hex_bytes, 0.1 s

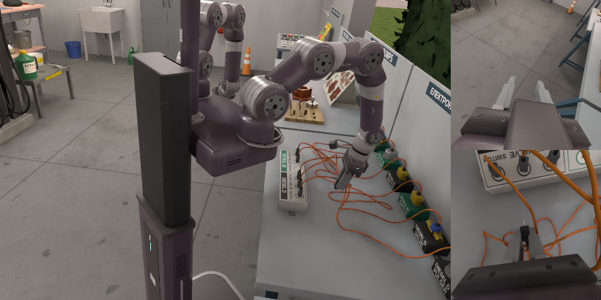R 451 657 984, -20 98 8, 16 -5 99, 17. L 1 557 1524, -21 57 79, 96 -1 27, 44. Base. Camera 1605, 3 48 88, 100 -6 0

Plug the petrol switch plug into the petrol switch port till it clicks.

8818DE73778E6CB7E9FEC800800800800800800890800800800
